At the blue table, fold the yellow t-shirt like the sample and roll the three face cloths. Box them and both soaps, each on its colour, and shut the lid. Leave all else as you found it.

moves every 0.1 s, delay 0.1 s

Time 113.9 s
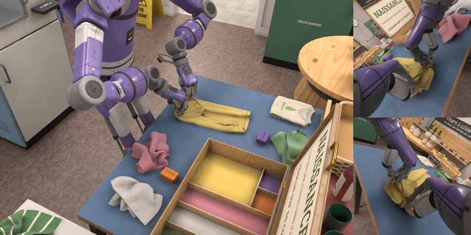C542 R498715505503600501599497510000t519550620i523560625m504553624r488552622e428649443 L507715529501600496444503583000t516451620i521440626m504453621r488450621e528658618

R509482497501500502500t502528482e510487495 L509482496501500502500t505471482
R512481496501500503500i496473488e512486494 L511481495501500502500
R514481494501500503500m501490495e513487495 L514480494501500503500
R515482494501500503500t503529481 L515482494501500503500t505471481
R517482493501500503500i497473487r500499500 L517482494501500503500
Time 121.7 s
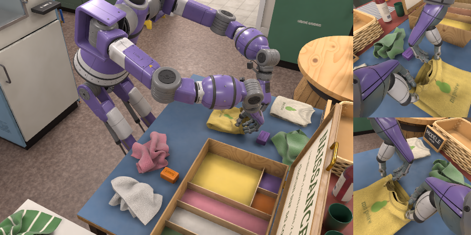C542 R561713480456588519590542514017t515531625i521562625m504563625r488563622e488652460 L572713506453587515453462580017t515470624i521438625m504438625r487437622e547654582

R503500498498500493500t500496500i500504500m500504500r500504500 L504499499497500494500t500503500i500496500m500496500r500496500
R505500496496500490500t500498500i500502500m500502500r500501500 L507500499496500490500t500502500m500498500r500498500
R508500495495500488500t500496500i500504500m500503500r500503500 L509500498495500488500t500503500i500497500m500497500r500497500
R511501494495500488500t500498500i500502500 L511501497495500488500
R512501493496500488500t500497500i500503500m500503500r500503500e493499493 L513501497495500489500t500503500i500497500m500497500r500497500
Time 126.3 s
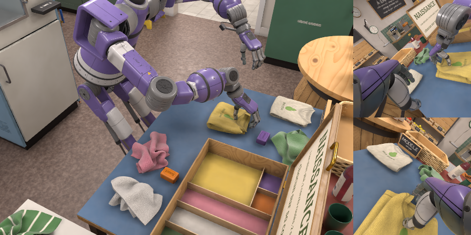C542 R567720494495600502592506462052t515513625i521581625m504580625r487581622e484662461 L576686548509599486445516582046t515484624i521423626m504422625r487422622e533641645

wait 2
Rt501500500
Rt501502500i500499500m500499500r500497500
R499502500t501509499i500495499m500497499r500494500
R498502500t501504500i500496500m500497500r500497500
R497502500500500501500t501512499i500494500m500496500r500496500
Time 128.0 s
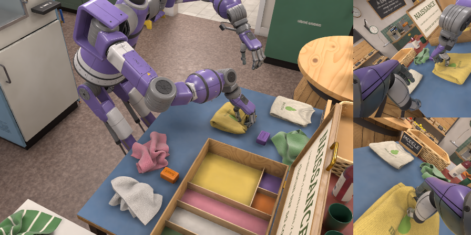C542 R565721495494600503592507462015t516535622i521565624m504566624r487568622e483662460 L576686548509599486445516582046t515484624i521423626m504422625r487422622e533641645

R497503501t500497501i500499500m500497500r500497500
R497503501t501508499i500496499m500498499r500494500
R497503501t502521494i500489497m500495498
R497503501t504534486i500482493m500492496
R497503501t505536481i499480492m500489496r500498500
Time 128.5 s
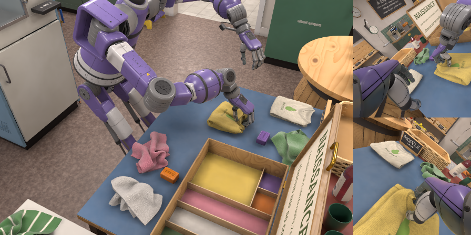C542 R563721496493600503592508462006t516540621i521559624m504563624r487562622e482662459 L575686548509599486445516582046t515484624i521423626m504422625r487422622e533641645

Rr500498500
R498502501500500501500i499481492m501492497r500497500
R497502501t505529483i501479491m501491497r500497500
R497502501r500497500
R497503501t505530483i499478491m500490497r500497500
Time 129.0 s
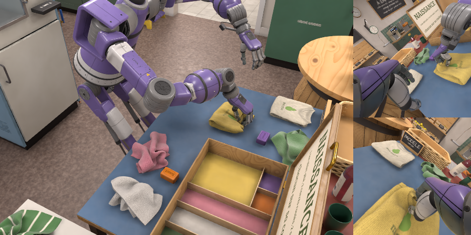C542 R562721496493600503592508462001t516544620i521560624m504560623r487560622e482662459 L576686548509599486445516582046t515484624i521423626m504422625r487422622e533641645

R497503501m500489496r500497500
R497503501t505527484m500489496r500497500
R497503501i490482492m501488495r500497499
Rt505527483
Rm501487495r500498500
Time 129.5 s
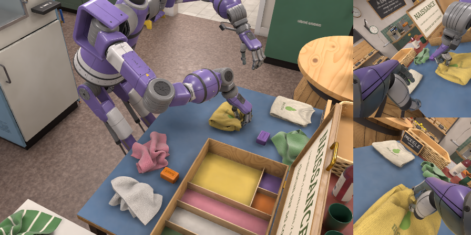C542 R562721497493600503592508462000t515549619i530555624m504560624r487556622e482662459 L576686548509599486445516582046t515484624i521423626m504422625r487422622e533641645

Rt505527483r500498500
Ri490482492
R498502501t505528483
R498500501i493479490m501487494r500498500
R498497500i499476488m502485493
R498493500t510528483i499475488
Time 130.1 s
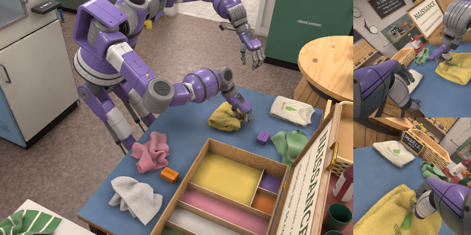C542 R561721497493600503592508462000t511550619i522558625m503561626r487555622e482662459 L575686548509599486445516582046t515484624i521423626m504422625r487422622e533641645

R498489500
R498487501r501498499
R498486501m502484493
R498487501500500501500
R497487501e501491497
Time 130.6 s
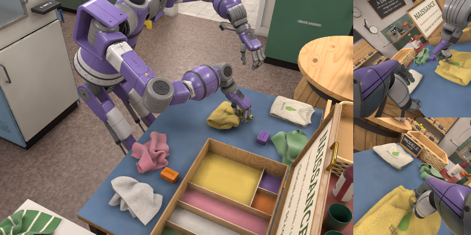C542 R560716497493600503592508462000t511550620i521558625m503561626r488554622e481660457 L576686548509599486445516582046t515484624i521423626m504422625r487422622e533641645

R496488501t509528482e501491496
R496488501
R496488502 L500500500
R496488501
R496492501
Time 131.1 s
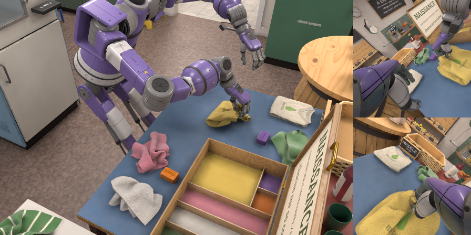C542 R558709498492600503592509462000t511550620i521558625m503561626r488554622e481656455 L576685548509599486445516582046t515484624i521423626m504422625r487422622e533641645

R497494501
hold
hold
hold
hold
hold
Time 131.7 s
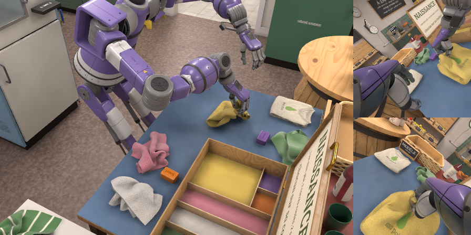C542 R557707498492600503592509462000t511550620i521558625m503561626r488554622e481656455 L576685548509599486445516582046t515484624i521423626m504422625r487422622e533641645

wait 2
R500496500
R499491501
R498485501500501499500
R497482500
R497480499500500499500
R498480499
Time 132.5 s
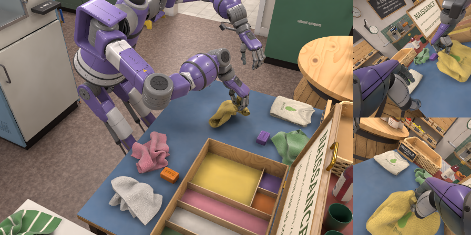C542 R556701498493600503592508461000t511550620i521558625m503561626r488554622e481654454 L576685548509599486445516582046t515484624i521423626m504422625r487422622e533641645

R498480499499500499500
R498481498e501488497
R498481498
R498481497500500499500
R498481495
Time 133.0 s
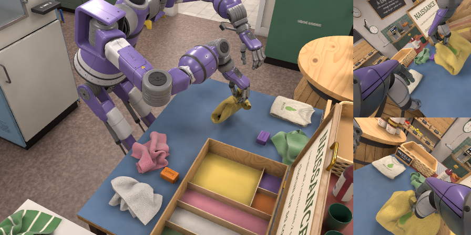C542 R555691497494600502592506461000t511550620i521558625m503561626r488554622e481649452 L576685548509599486445517582046t515484624i521423626m504422625r487422622e533641645

R498481492499501499500
R497480487499501499500
R496479483
R495479478500500499500
R495481476499500499500
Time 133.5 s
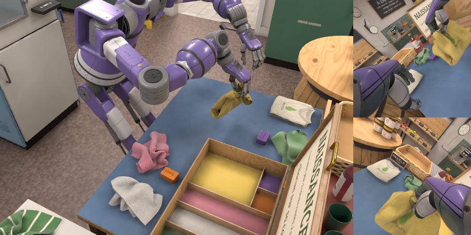C542 R554681492496600501592504460000t511550620i521558625m503561626r488554622e479644449 L576686548509599486445516582046t515484624i521423626m504422625r487422622e533641645

R495482473499500498500e483488487
R494485473
R494489472500501499500
R495492472500501499500
R495496473
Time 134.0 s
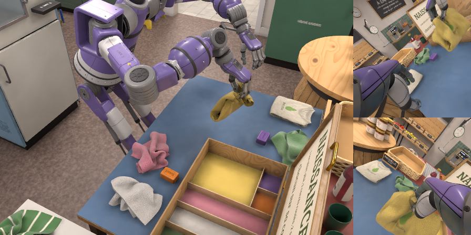C542 R551672477499600501591501459000t511550620i521558625m503561626r488554622e468639442 L576686548509599486445517582046t515484624i521423626m504422625r487422622e533641645

R495499474
R495500474
R495500472499501500500
R495500472
R495500470
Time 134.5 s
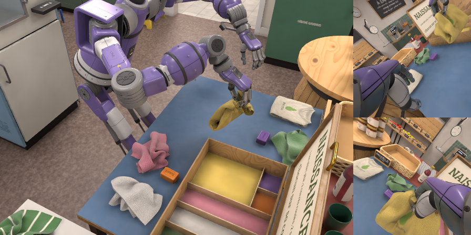C542 R549672465499600500591501459000t511550620i521558625m503561626r488554622e462639438 L576685548509599486445516582046t515484624i521423626m504422625r487422622e533641645

R495500470e483496493
R495500470
R495499471500501499500
R495499472
R495500472
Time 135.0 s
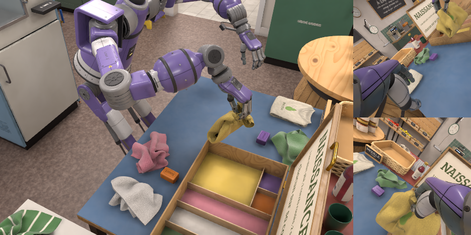C542 R546672448500600500591500458000t511550620i521558625m503561626r488554622e453638435 L576685548509599486445516582046t515484624i521423626m504422625r487422622e533641645

R495500474
R495500476
R495501478
R495503479500501500500
R495505480
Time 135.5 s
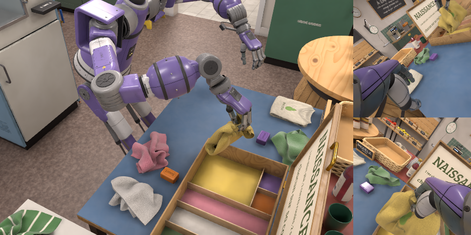C542 R544672436500600500591500458000t511550620i521558625m503561626r488554622e449639434 L576685548509599486445516582046t515484624i521423626m504422625r487422622e533641645

R495509481
R495513483500501500500
R495516484
R496516486
R496515488
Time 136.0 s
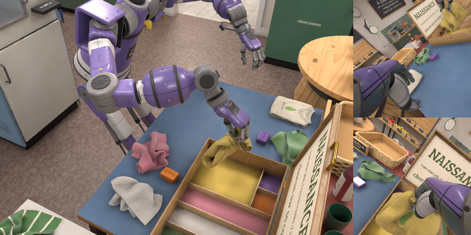C542 R542677427500600500590500456000t511550620i521558625m503561626r488554622e445640433 L576685548509599486445516582046t515484624i521423626m504422625r487422622e533641645

R497511492e496499499
R499505496
R499502498
R500500500
hold
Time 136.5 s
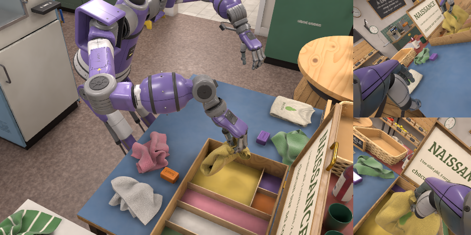C542 R541682423500600500590500456000t511550620i521558625m503561626r488554622e444641433 L576685548509599486445516582046t515484624i521423626m504422625r487422622e533641645

hold
hold
hold
hold
hold
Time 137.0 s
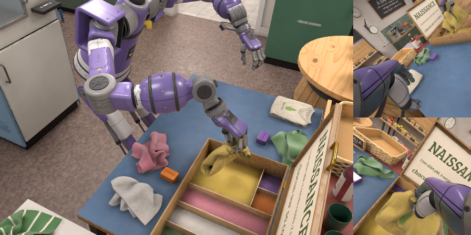C542 R541682423500600500590500456000t511550620i521558625m503561626r488554622e444641433 L576685548509599486445516582046t515484624i521423626m504422625r487422622e533641645

hold
R499505501
R498510501
R496516501
R496518501
R496520501
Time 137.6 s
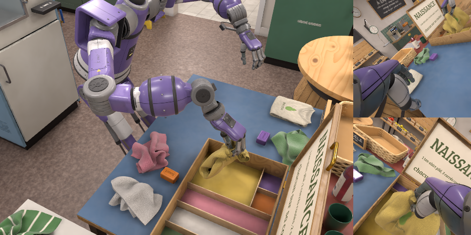C542 R540686423500600500590500456000t511550620i521558625m503561626r488554622e443642433 L576685548509599486445516582046t515484624i521423626m504422625r487422622e533641645

R497520501
R498520501
R499518500
R500516500
R501515499500500501500
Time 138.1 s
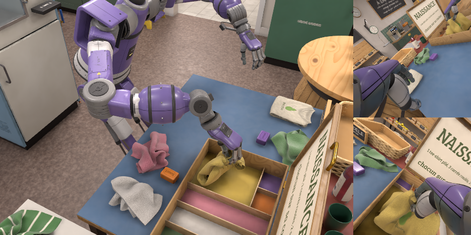C542 R539696424500600500590500456000t511550620i521558625m503561626r488554622e441646433 L576685548509599486445516582046t515484624i521423626m504422625r487422622e533641645

R503513498
R505512498501500501500
R506512498
R506512497500501501500
R507511496500500501500
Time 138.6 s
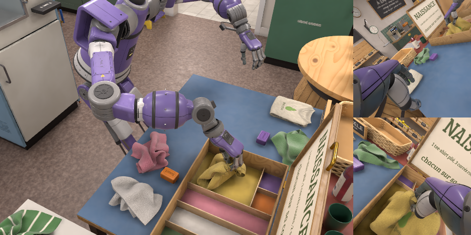C542 R541704423498600501590502456000t511550620i521558625m503561626r488554622e445649435 L576685548509599486445516582046t515484624i521423626m504422625r487422622e533641645

R507511496500500501500
R506512497501500501500
R505512497
R506512497500500501500
R506512497500500501500
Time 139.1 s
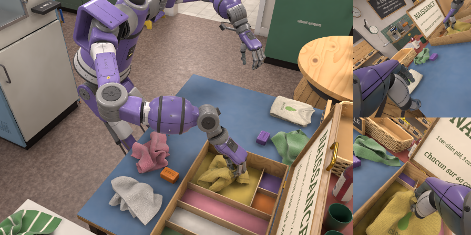C542 R544710421496600502590504456000t511550620i521558625m503561626r488554622e450652436 L576685548509599486445516582046t515484624i521423626m504422625r487422622e533641645

R506512497500500501500
R506512497
R506512497500500501500
R505511498501500501500
R504509498e508500503
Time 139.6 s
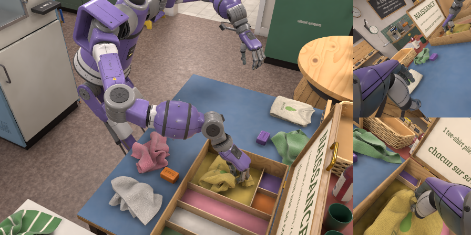C542 R547716419494600503590507456000t511550620i521558625m503561626r488554622e455654439 L576685548509599486445516582046t515484624i521423626m504422625r487422622e533641645

R504507498
hold
R500502500500500501500
hold
hold
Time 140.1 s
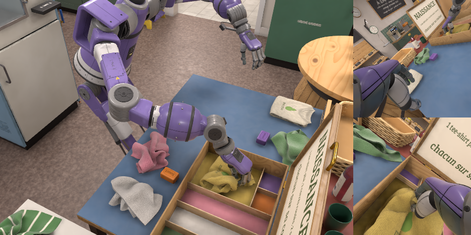C542 R548717419493600503590507456000t511550620i521558625m503561626r488554622e456654439 L576686548509599486445516582046t515484624i521423626m504422625r487422622e533641645

hold
R501503500
R503505500
R503506500
R503505500
R501505500
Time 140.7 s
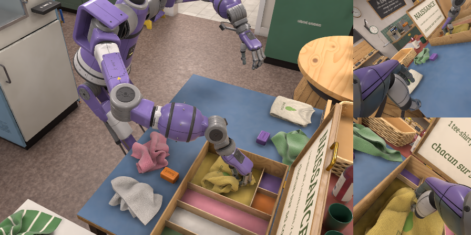C542 R549718419494600503590507456000t511550620i521558625m503561626r488554622e458654440 L576685548509599486445517582046t515484624i521423626m504422625r487422622e533641645

hold
hold
R501504500500500500500i498475488
R502504499t508518490i499482492m502487494r500500499
R503504499t505498501i499494498m501494498r500504500
R503504499t504486504i498501500m500498499r500505500
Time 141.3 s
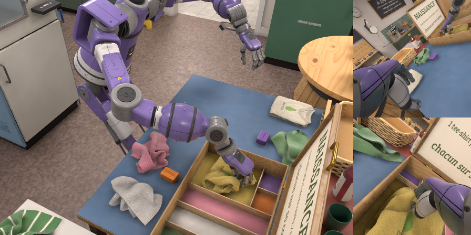C542 R550719419494600503590506456000t512549620i523557625m504561626r488554622e458655440 L575685548509599486445517582046t515484624i521423626m504422625r487422622e533641645

R503504499t504481505i498506500m500502499r500508500
R502504498t505484504i498504500m501500498r500504500
R502504498500500500500t505482503i499510501m500505500r500506500
R502504499m500502500r500502500
R502504499t503483501i500511500m500506500r500505500
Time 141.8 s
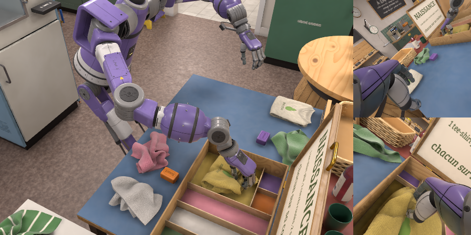C542 R552719418495600503590506456017t516531624i520563625m504563625r488564622e460655441 L576685548509599486445516582046t515484624i521423626m504422625r487422622e533641645

R501504499i500505500m500503500r500503500
R501504499t501486500i501505500m500506500r500506500
R502503499t500488500i501504500m500505500r500505500
R502503499t499489500i501506500m500505500r500505500
R502503498t499490500i500508500m500505500r500505500
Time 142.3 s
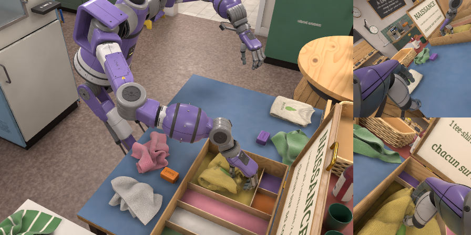C542 R553719418494600503590507456040t517516624i521571625m504570625r488571622e462655442 L576685548509599486445516582046t515484624i521423626m504422625r487422622e533641645

R502503498499500499500i500508500m500504500r500504500
R502503498t499493500i500509500m500505500r500505500
R502503498i500508500
R502502498t499494500i500509500m500506500r500505500
R503502498i500508501m500508501
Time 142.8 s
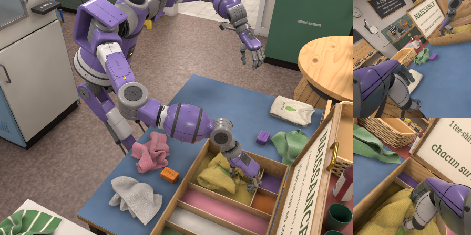C542 R554719417495600503590506456053t516509624i521581625m504574625r487578622e463655443 L575685548509599486445517582046t515484624i521423626m504422625r487422622e533641645

R503502497t498498500i500500501m500509501
Rt499500500m500511501
R503502498t499506501i500498500m500502501r500497500
Rt500515500i500494499m500499500r500495500
Rt501522498i500490499m500497500
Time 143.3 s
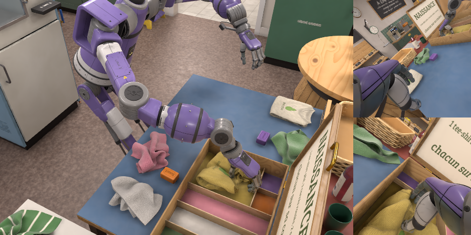C542 R555719417495600502590505456054t515508624i521581626m504572624r488578622e464655443 L575685548509599486445517582046t515484624i521423626m504422625r487422622e533641645

Rt500503500i500501500m500510501r500504500
Ri500504500m500513501
Rt499492501m500515502
Rt500493500i500501500m500516501r500504500
Rt500493500m499516501r500504499
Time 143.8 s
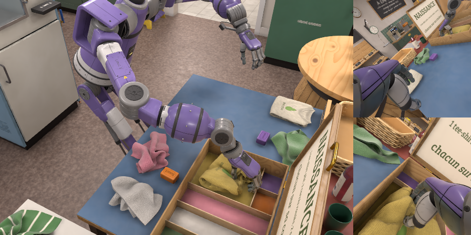C542 R555719417495600503590506456046t515516624i521580625m504573624r488579622e464655443 L575685548509599486445517582046t515484624i521423626m504422625r487422622e533641645

Rm499517501
Rm499518501r500503500
R502503498t500497501m500518501
hold
Rm500517500r500499500
Rm500518500
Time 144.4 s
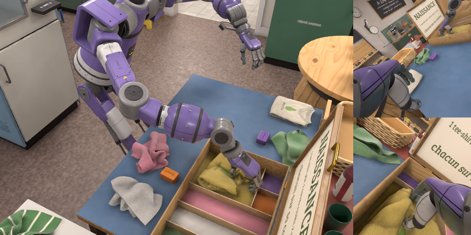C542 R554719417495600502589505456052t515512625i521580625m504577625r488582622e464655443 L575685548509599486445517582046t515484624i521423626m504422625r487422622e533641645

Rt500498500
Rt500499500m499519501r500499500
R501501499
R499499500
R498495501m500516500
R497489501
R498482501t500499500m500508499
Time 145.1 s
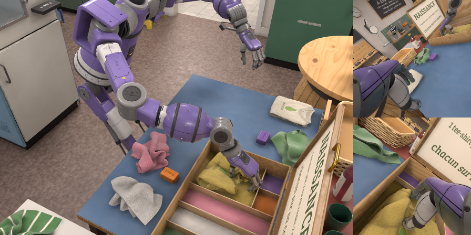C542 R553717417495600502590506456060t515512625i521580625m504592626r488581622e462654442 L576685548509599486445516582046t515484624i521423626m504422625r487422622e533641645

R497478501t500501499m500499499
R497475502m500488500
R495474503500499499500t500501500m500487500
R494472506499497498500
R492470510499496498500m500496499e483486491
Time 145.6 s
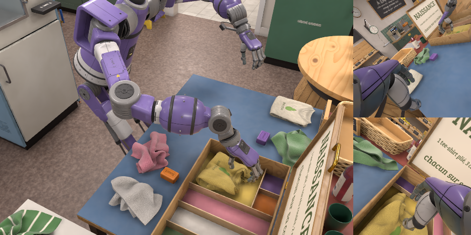C542 R551704419497600501590504458054t515513624i521580625m504582625r488581622e456650438 L576685548509599486445516582046t515484624i521423626m504422625r487422622e533641645

R490470514499495498500m500498500
R490472516500496498500
R491476514500497499500
R493483510500498499500
R496491505
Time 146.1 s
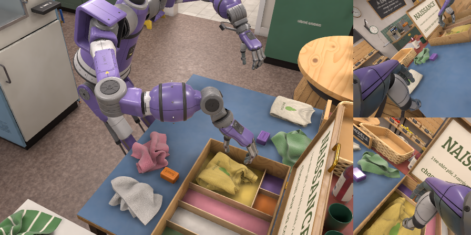C542 R547692425500600500593500463053t515513624i521580625m504580625r488581622e450645435 L576685548509599486445516582046t515484624i521423626m504422625r487422622e533641645

R499498502500499500500
hold
hold
R499503499t500501500i500499500m500499500r500499500
R498506497500501500500t500508499i500495500m500497499r500496500
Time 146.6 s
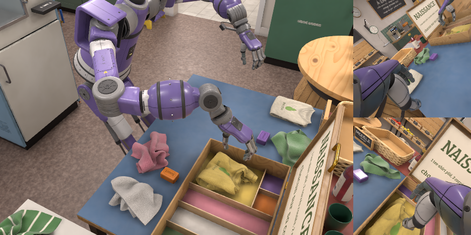C542 R546690426500600500593500464053t515513624i521580625m504580625r488581622e448644435 L576685548509599486445516582046t515484624i521423626m504422625r487422622e533641645

R497510495500502500500t500502500i500498500m500498500r500498500
R496512495500502499500t500505500i500497500m500498500r500495500
R496514495500502499500t501517497i500490499m500494499
R496515495500502499500t500504500i500496500m500496500r500496500
R497514495500502500500t500500501i500498500m500496500r500496500
